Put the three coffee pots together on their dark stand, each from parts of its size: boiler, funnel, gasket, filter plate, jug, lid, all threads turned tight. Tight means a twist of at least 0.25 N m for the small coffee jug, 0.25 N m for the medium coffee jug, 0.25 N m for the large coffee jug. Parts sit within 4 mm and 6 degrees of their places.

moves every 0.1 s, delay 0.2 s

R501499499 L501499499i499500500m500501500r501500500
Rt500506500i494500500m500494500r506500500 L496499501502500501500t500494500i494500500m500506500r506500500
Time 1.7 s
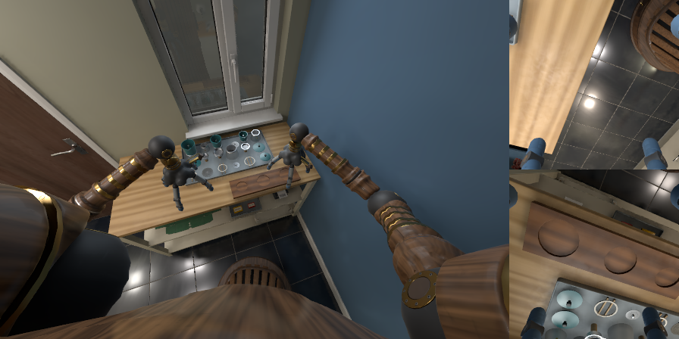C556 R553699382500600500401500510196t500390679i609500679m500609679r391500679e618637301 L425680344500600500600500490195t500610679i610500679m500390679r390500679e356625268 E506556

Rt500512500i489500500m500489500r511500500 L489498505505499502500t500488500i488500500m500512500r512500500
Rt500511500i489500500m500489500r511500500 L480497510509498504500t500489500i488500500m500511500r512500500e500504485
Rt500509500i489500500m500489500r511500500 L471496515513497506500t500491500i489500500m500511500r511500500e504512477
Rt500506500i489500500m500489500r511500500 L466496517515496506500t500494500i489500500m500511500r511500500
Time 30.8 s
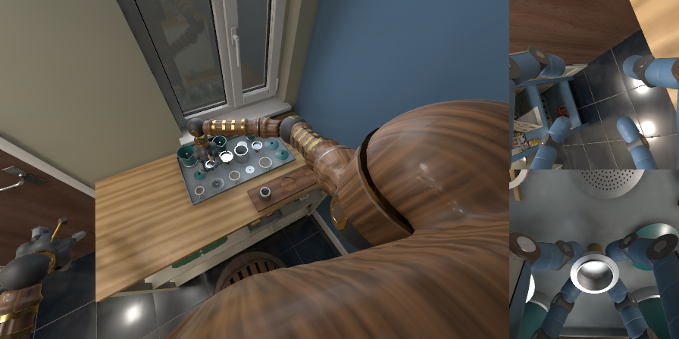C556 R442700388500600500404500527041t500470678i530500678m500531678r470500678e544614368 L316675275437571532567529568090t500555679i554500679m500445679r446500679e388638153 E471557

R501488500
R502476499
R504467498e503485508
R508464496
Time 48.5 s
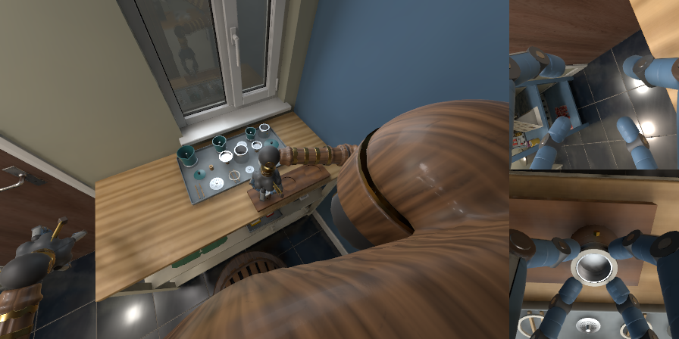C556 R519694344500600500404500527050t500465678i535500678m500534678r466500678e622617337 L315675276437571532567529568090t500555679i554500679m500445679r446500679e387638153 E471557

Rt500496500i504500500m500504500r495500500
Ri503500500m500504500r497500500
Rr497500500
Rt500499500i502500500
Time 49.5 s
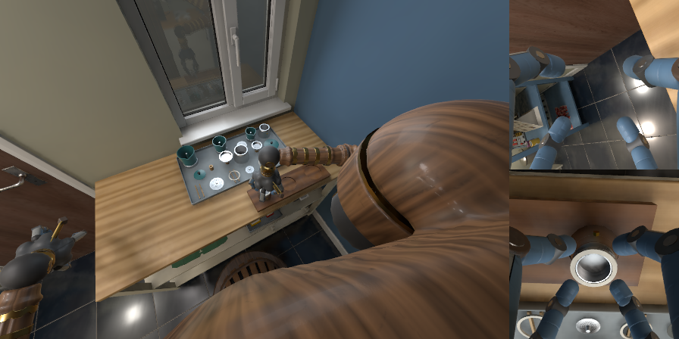C556 R519694344500600500404500527061t500460678i541500679m500540679r459500679e622617337 L315675276437571532567529568090t500555679i554500679m500445679r446500679e387638153 E471557

R501492499
R500494500
hold
hold
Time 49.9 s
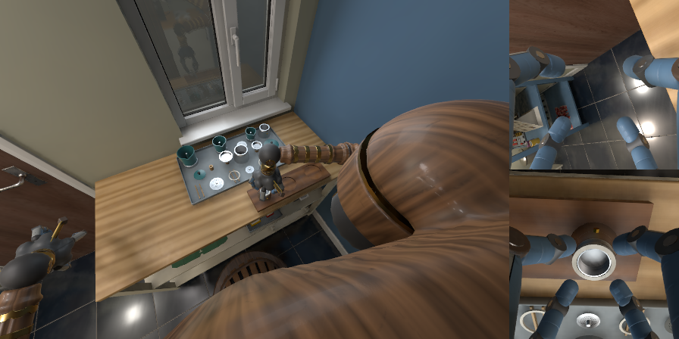C556 R519691344500600500404500527061t500460678i541500679m500540679r459500679e623616338 L315675276437570532567529568090t500555679i554500679m500445679r446500679e387638153 E471557

R501500499
R501498499t500502501i497500500m500496500r504500500
R501490500t500507501i491500500m500491500r509500500
R499482503t500511501i488500500m500487500r513500500
R496482509t500513500i487500500m500487500r513500500
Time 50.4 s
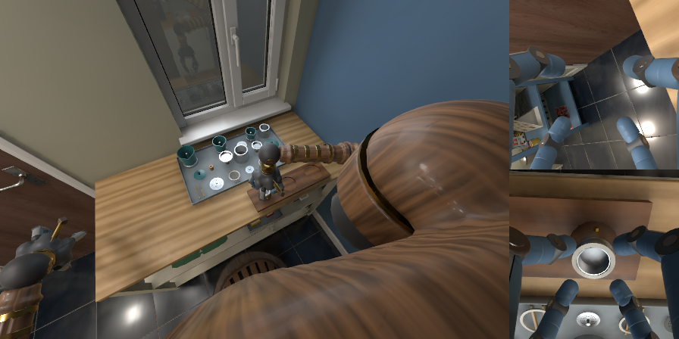C556 R519690344500600500404500527058t500461679i539500679m500539679r461500679e623615338 L315675276437571532567529568090t500555679i554500679m500445679r446500679e387638153 E471557

R493486515t500507499i494500499m500494499r506500499
R489495524t500506497i492500496m500492496r509500496
R485505532t500503500i497500500m500497500r504500500
R482510538t500504501i497500501m500497501r504500501e479499518
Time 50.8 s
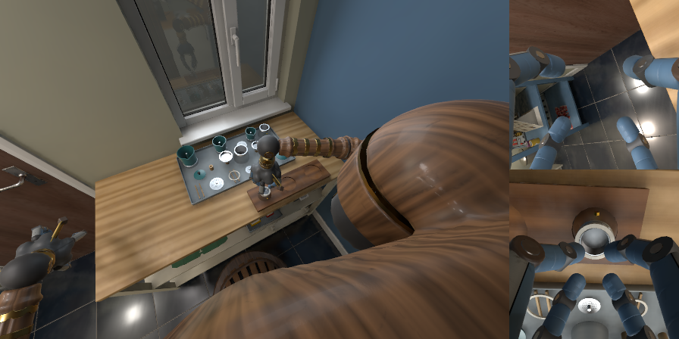C556 R517683348500600500404500527034t500473679i528500679m500527679r473500679e621613342 L315675276437570532567529568090t500555679i554500679m500445679r446500679e387638153 E471557

R481512541e477499518
R480512542t500503499i496500498m500495498r505500498e476501517
R481513541t500501500i498500500m500499500r501500500e476501516
R482512539e476501515
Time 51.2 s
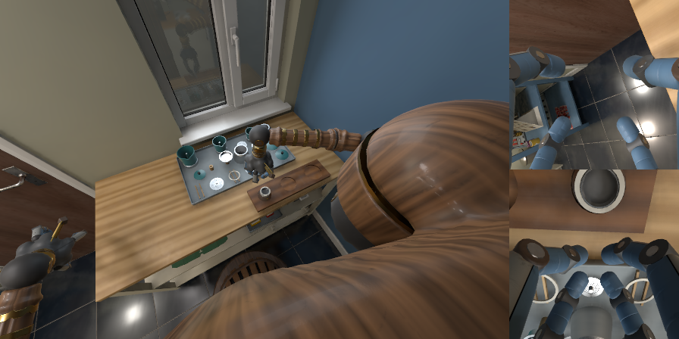C556 R509687364501600499404501527026t500478679i524500679m500523679r477500679e612613349 L315675276437571532567529568090t500555679i554500679m500445679r446500679e387638153 E471557

R483510536t500499500r498500501e478500513
R488508527r499500500e483500510
R492505518
R497502509
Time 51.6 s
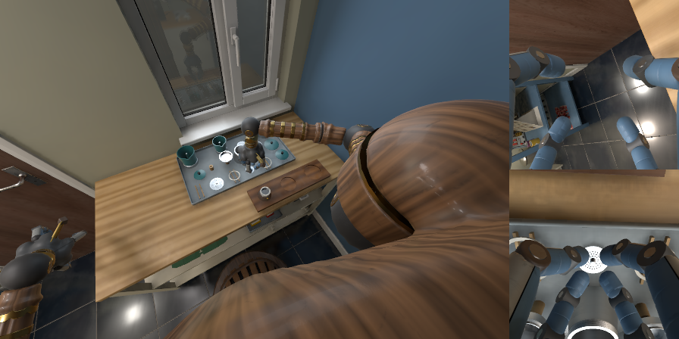C556 R501693382501600499404501527024t500478679i522500679m500522679r479500679e601613356 L315675275437571532567529568090t500555679i554500679m500445679r446500679e387638153 E471557

hold
hold
hold
R501508499
